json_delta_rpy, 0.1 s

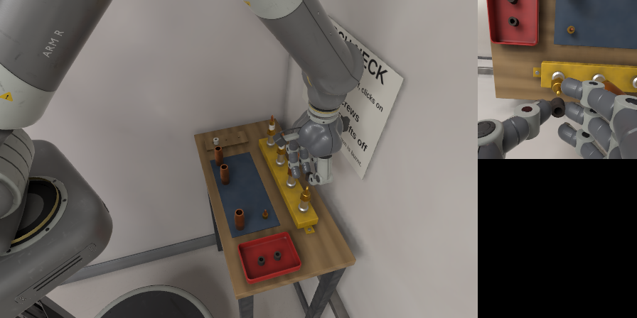R 574 -211 1049, 0 -1 -100, 49 87 -1, 14, tips 0 -19 175, 30 13 177, 0 18 178, -30 12 177. Base. Camera 126 -442 1611, 47 50 -73, 71 -71 -3

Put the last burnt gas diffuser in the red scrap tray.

{"arm": {"position": {"x": -19.9, "y": -2.4, "z": -13.5}, "grip": 0.00}}
